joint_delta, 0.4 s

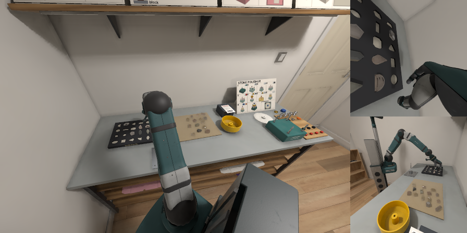R joints 31 34 95 8 -34, 615 -340 832, -2 -38 -92, 100 -7 1, 25, tips 15 19 124, 15 74 126, 6 44 74. Torso joints 480. Base. Head -51 39. Camera -6 106 1443, 49 -60 -63, -78 -63 0

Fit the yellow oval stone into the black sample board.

R606488511521561501t500499500i500500500m500500500 B500500500 E500500
